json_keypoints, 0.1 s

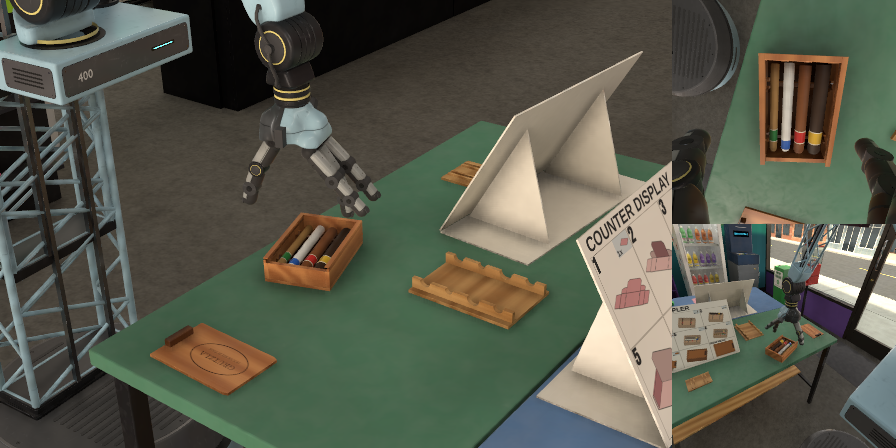R 621 -15 123, 0 0 -100, 97 25 0, 152, tips 0 -91 176, 30 124 157, 0 88 179, -30 125 157. Base. Camera 1597 -1249 893, -52 72 -46, 82 57 -4
{"arm": {"points": [620.5, -14.3, 243.3, 537.8, -36.7, 123.0, 704.5, 6.9, 123.6], "thumb": [0.0, -90.8, 176.5], "index": [30.3, 124.2, 157.4], "middle": [0.0, 88.1, 178.7], "ring": [-30.3, 124.5, 157.2]}, "base": [0.0, 0.0, 0.000]}

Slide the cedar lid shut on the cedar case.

{"arm": {"points": [618.5, -39.6, 243.0, 536.8, -58.8, 122.0, 703.1, -19.9, 124.1], "thumb": [0.0, -88.1, 176.1], "index": [30.3, 125.0, 156.5], "middle": [0.0, 84.5, 178.3], "ring": [-30.3, 124.5, 156.2]}}
